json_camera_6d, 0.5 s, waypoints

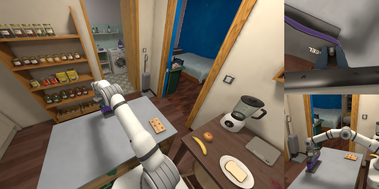R -374 105 911, 0 80 60, -53 51 -68, 18. Base. Camera 791, 0 -79 -61
{"arm": {"position": [-0.374, 0.105, 0.911], "rotation": [0.850, 0.319, -0.420, -0.527, 0.511, -0.678], "gripper": 0.018}, "base": [0.000, 0.000, 0.000]}

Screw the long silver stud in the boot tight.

{"arm": {"position": [-0.373, 0.106, 0.911], "rotation": [0.991, 0.076, -0.112, -0.135, 0.599, -0.789], "gripper": 0.025}, "base": [0.000, 0.000, 0.000]}
